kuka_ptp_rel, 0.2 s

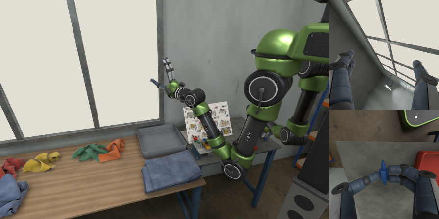R joints 41 -9 92 -40 -68 -106, 301 -505 56, -1 -3 -100, 25 97 -4, 13, tips 0 -15 128, 12 15 129, -12 14 129. L joints 13 0 144 1 -55 0, 561 324 689, 77 16 62, 60 13 -79, 126, tips 0 75 145, 12 -74 147, -12 -74 147. Torso joints 787. Base. Camera -169 816 924, 72 -52 -45, -59 -81 -1

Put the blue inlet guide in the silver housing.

R: PTP_REL {A1 -7.41, A2 -1.79, A3 6.28, A4 3.04, A5 -4.37, A6 -3.70}
R: GRIP(0.0)
L: PTP_REL {A1 -0.08, A2 0.03, A3 -0.03, A4 -0.10, A5 -0.01, A6 0.04}
